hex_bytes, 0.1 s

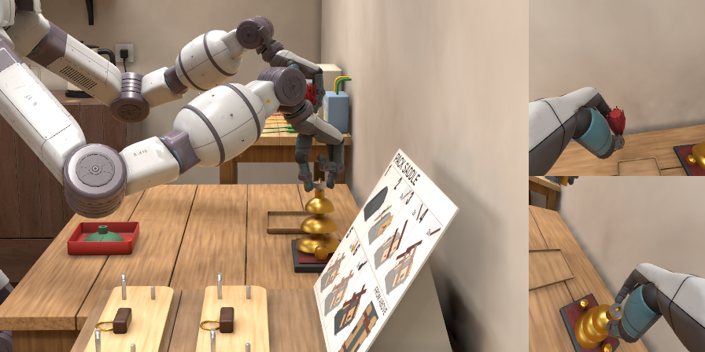R 126 407 1779, 0 100 -2, 86 1 51, 21, tips 21 28 153, 23 86 154, 9 54 90. L 114 285 2114, 9 91 -40, -98 1 -21, 0, tips 22 -44 152, 24 -74 154, 9 -56 78. Base. Camera 590, 0 22 98, 100 0 0

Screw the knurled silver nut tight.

7FB7FE8028067FF5B1D477FF81B8038017F48008007FF81D800800800800800800FFF800800800800800800800800800800800800
